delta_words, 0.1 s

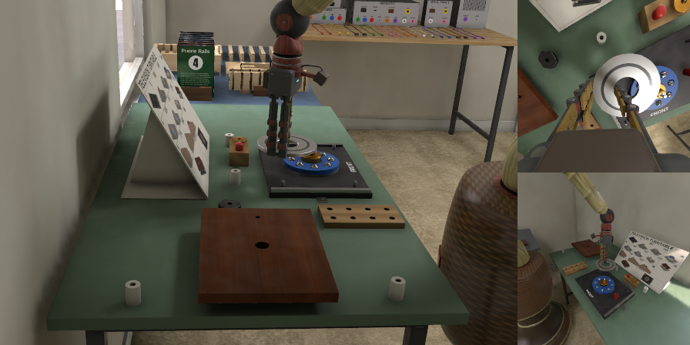R 71 457 1274, -1 100 3, 34 -3 94, 44. Base. Camera 577, 2 38 92, 100 -4 0

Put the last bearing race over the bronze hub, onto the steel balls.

R right 36 up 5 away 46 tipaway 1 close 9
